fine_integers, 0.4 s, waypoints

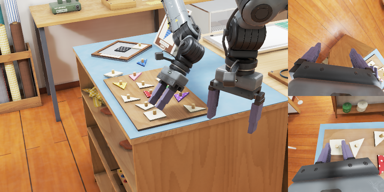R 437 57 52, 68 14 -72, 20 -98 0, 36. L 388 455 179, 13 -2 -99, 55 -83 9, 94. Base. Camera 815 1188 653, -26 -86 -43, -95 32 -7
43672,5691,5235,-28320,-2892,-11443,3600,38767,45493,17948,29426,9011,1766,9400,0,0,0

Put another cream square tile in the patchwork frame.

44816,5845,3894,-28307,-2895,-11438,3600,38742,45518,17948,29424,9010,1759,9400,-7,-7,4
